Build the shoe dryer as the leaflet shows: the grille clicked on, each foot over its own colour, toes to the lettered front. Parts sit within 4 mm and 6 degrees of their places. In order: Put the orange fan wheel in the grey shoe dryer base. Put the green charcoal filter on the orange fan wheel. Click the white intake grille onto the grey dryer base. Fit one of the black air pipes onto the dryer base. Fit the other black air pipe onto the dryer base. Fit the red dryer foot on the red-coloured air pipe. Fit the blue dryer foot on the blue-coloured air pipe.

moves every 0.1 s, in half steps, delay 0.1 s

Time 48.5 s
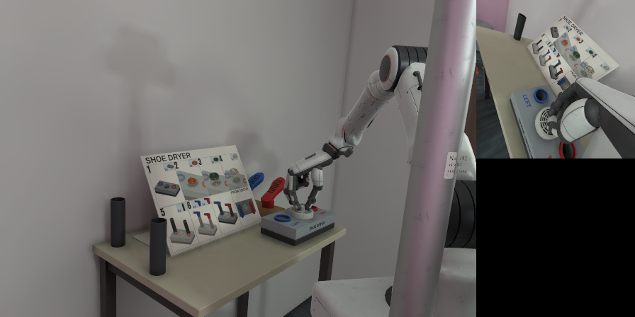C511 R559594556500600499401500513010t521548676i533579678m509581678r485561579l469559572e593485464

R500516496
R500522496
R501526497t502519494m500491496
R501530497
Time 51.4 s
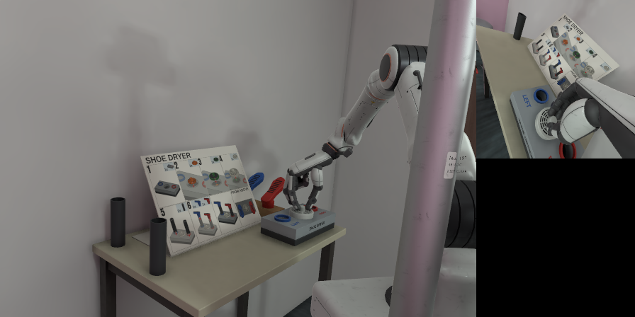C511 R559594556500600500401500513015t521545677i533581678m509584678r485561579l469559572e593485464

Rt500492499i500511500m500510499r500497504l501498504
Rr500498504l500498504
Rt500496500i500509500m500506500r500497509l501497508
Rr500500506l500499505
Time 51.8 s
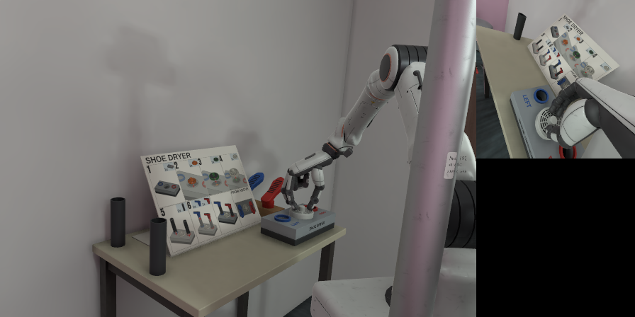C511 R559594556500600500401500513032t521539676i533591678m509593677r486559583l469557576e593485464

R499490498t501496500i500507500m500505500r500499504l501499504
R499480498t501490500i500511500m500511500r500500503l501500502
R499470498t500486500i500514500m500515500r500500503l501500502
R494468496r500500503l501500502
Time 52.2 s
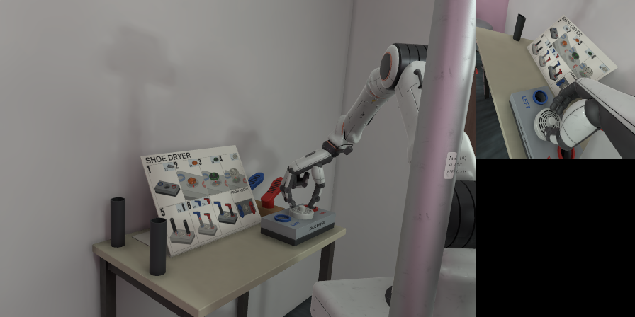C511 R559592556500600500401500514047t522533676i533601678m509601678r486558589l469556581e593484463

R477474489500498500500m500505500r500500503l500500503
R456480481503496501500i500502500
R436482473506496499500r500499502l501500502
R421478465511494499500
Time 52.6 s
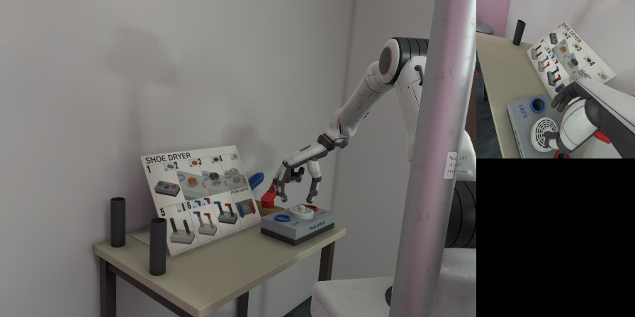C511 R552587553500600501401500512063t521524676i533608678m509609678r486558593l469556584e591481460

R409476457513490498500
R404474453513488498500
R403474451513488500500
R405476450516490501500
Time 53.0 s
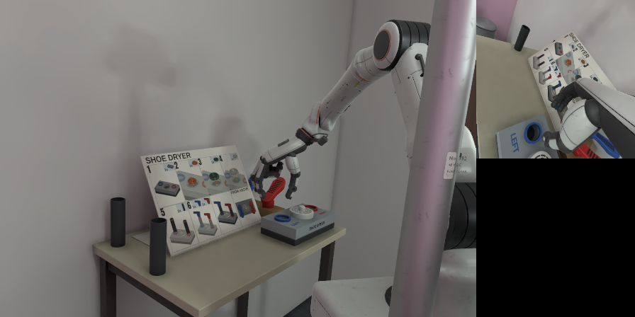C511 R532582545502599510400501505063t521524676i533609678m509609678r486557594l470556585e584475451

R404476448514490502500
R405476446514490502500
R407476445514488502500
R406478443514488502500
